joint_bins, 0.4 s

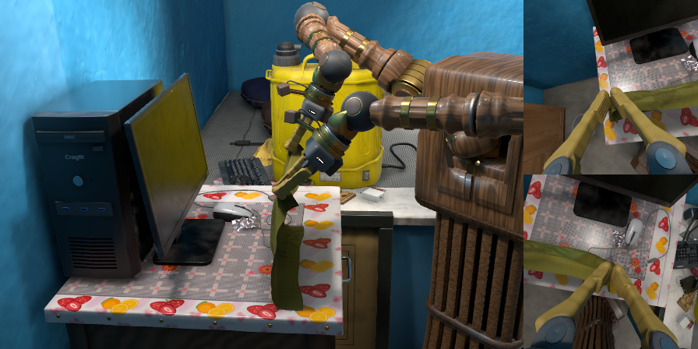R joints 148 56 44 134 -92 -85 113, 391 -319 236, 33 -34 -88, -72 -70 0, 1. L joints 105 5 81 80 78 48 -138, 578 -134 237, 51 -47 -72, -68 -74 0, 1. Torso joints 323. Camera 1169 595 645, -56 -74 -37, -79 61 -4

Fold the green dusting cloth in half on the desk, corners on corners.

130 116 140 143 151 130 154 0 135 146 127 159 133 138 135 0 128
